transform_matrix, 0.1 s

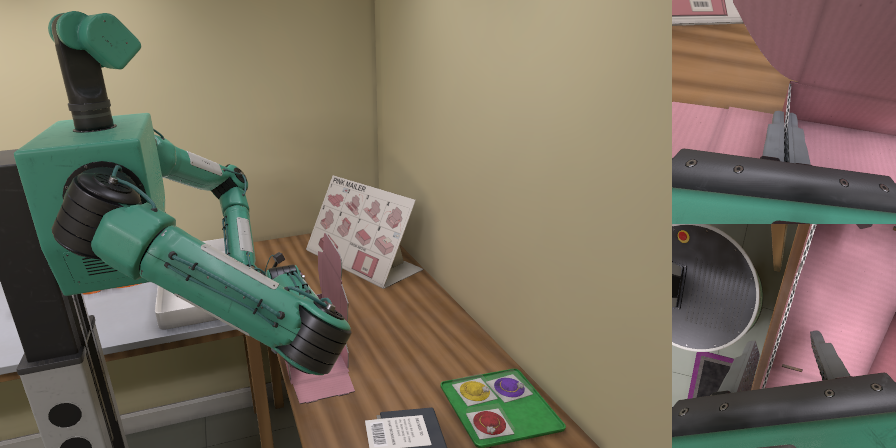R 383 9 48, -2 26 -97, 89 44 10, 58. L 485 178 48, 85 -1 -53, -1 -100 0, 2. Base. Camera 252 -1091 807, 23 90 -37, 96 -27 -5
right matrix: -0.454 0.891 -0.021 0.383 0.859 0.444 0.256 0.009 0.237 0.098 -0.967 0.048; gripper: 0.058
left matrix: 0.533 -0.012 0.846 0.485 -0.005 -1.000 -0.011 0.178 0.846 0.001 -0.533 0.048; gripper: 0.002
base: 0.000 0.000 0.000

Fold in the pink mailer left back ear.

right matrix: -0.662 0.749 -0.001 0.384 0.745 0.658 0.112 -0.019 0.084 0.074 -0.994 0.048
left matrix: 0.547 -0.005 0.837 0.484 -0.008 -1.000 -0.001 0.180 0.837 -0.006 -0.547 0.038; gripper: 0.000
